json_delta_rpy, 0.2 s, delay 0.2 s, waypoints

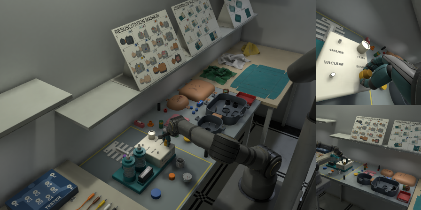R 516 2 99, -1 2 -100, 78 -62 -2, 19, tips 12 23 104, 21 56 105, 5 54 105. Base. Camera -68 885 1018, 49 -68 -55, -81 -58 0

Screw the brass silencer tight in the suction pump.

{"arm": {"position": {"x": 1.3, "y": 0.8, "z": 0.9}, "rotation": {"roll": -1.0, "pitch": -0.4, "yaw": -58.7}, "grip": 0.06, "thumb": {"thumb_x": 2.1, "thumb_y": 15.6, "thumb_z": -5.0}, "index": {"index_x": -2.3, "index_y": -7.8, "index_z": -2.1}, "middle": {"middle_x": -0.6, "middle_y": -6.1, "middle_z": -3.0}}}
